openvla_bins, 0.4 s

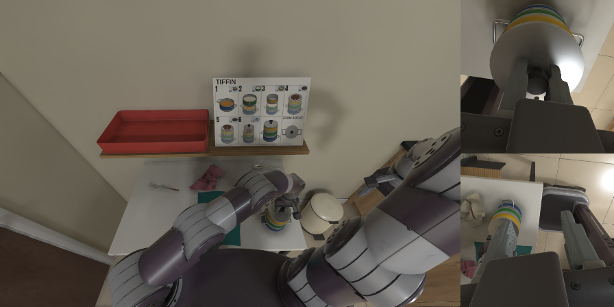R 452 154 549, 1 67 74, 30 71 -64, 54. L 239 263 816, -1 67 75, 100 0 2, 24. Base. Head 0 48. Camera 944, 0 -67 -74

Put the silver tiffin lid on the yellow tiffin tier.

128 128 128 128 128 128 147 128 127 127 128 128 128 40 128 128 128 128 128
